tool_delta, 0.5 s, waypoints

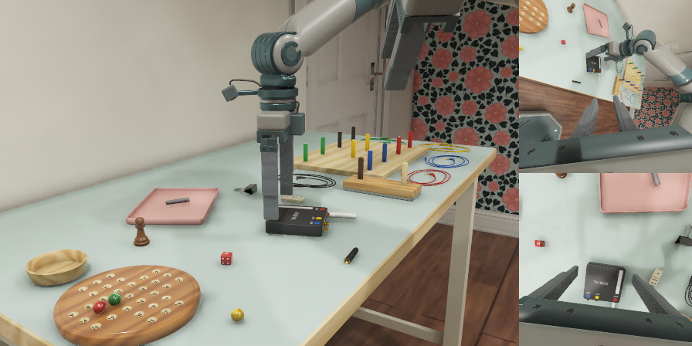R 31 268 812, 0 100 0, 24 0 97, 128. L 158 22 563, 5 67 74, 5 -74 67, 36. Camera 317, -1 26 97, 100 2 0

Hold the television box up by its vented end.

R500500514500500500500 L500500500500500544500
